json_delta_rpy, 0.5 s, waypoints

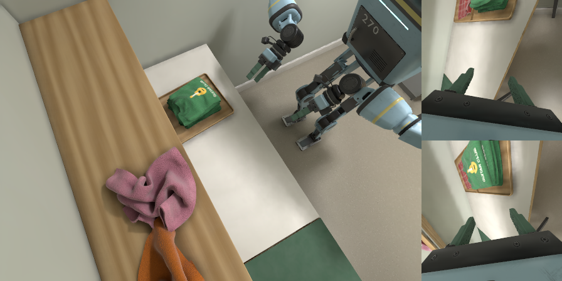R 587 -90 203, 75 15 -64, -63 -12 -77, 77. L 516 143 211, 67 -9 -73, -74 -16 -66, 77. Base. Camera 1001 372 1044, -15 -31 -94, -91 42 0

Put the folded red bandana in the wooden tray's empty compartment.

{"right": {"position": {"x": 3.2, "y": -0.1, "z": -2.2}, "rotation": {"roll": 0.0, "pitch": 0.3, "yaw": 0.0}}, "left": {"position": {"x": 3.2, "y": 0.0, "z": -1.9}, "rotation": {"roll": 0.0, "pitch": 0.3, "yaw": 0.0}}, "base": {"forward": 2.7, "left": 0.0, "turn_left": 0.0}}
